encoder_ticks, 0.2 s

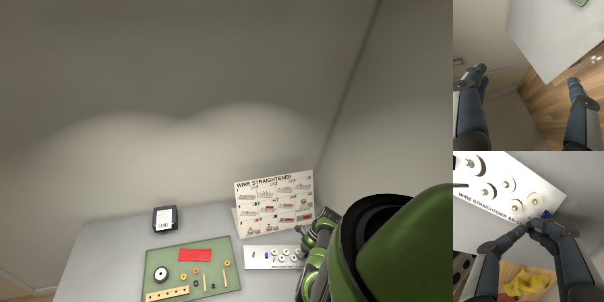R joints 61 17 61 17 -113 26, 304 -566 881, 0 -2 -100, 8 -100 2, 6, tips 0 -13 146, 12 13 147, -12 8 147. L joints 10 -25 138 0 -105 0, 401 276 1104, 73 13 -67, -66 -12 -74, 126, tips 0 75 145, 12 -74 147, -12 -74 147. Torso joints 821. Base. Camera 105 -46 1838, 67 -39 -63, -51 -86 0
2741,2237,2746,2236,759,2348,6,0,-13,146,12,13,147,-12,8,147,2165,1766,3616,2050,851,2044,126,0,75,145,12,-74,147,-12,-74,147,821,0,0,2048

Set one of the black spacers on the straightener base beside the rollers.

2736,2218,2767,2225,784,2349,4,0,-11,145,12,10,146,-12,8,147,2165,1766,3616,2050,851,2044,126,0,75,145,12,-74,147,-12,-74,147,821,0,0,2048
